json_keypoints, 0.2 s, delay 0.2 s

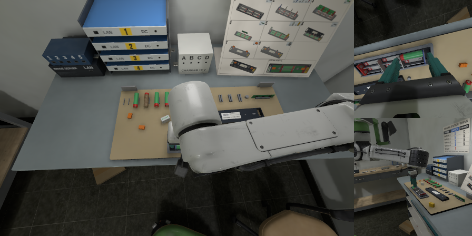R 608 221 58, 0 0 -100, -30 95 0, 72. Base. Head 18 65. Camera 500 214 472, 40 13 -91, 31 -95 0
{"arm": {"points": [607.2, 221.7, 177.7, 621.6, 177.3, 57.8, 593.9, 265.5, 57.5]}, "base": [0.0, 0.0, 0.000], "head": [0.317, 1.134]}

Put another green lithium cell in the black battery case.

{"arm": {"points": [638.1, 288.1, 193.4, 634.7, 241.2, 73.6, 641.5, 334.0, 73.2]}, "base": [0.1, 0.1, -0.001]}
